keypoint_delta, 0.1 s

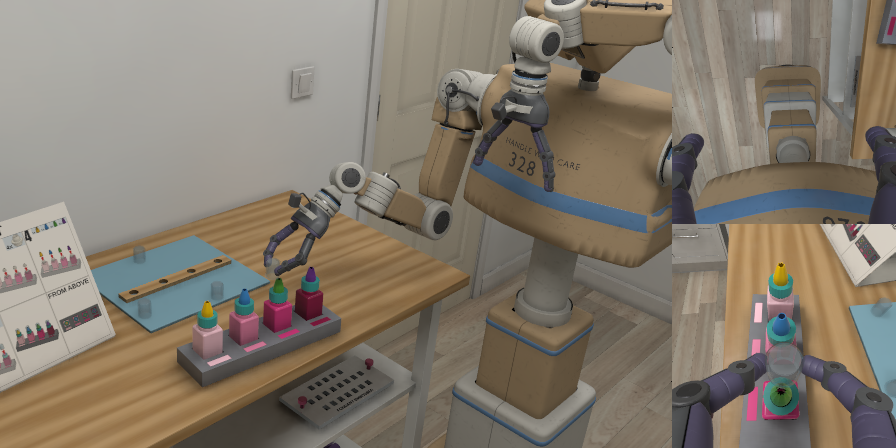R -71 785 1406, -59 68 -43, -60 0 80, 22, tips 0 -19 145, 0 19 146. L 352 504 1300, 0 100 0, -71 0 70, 126, tips 0 75 146, 0 -74 147. Base. Camera 973, 3 44 90, 100 -7 0

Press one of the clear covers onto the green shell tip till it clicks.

R505501502491500513509501489t500526488i500464481 L500500499 B500500500
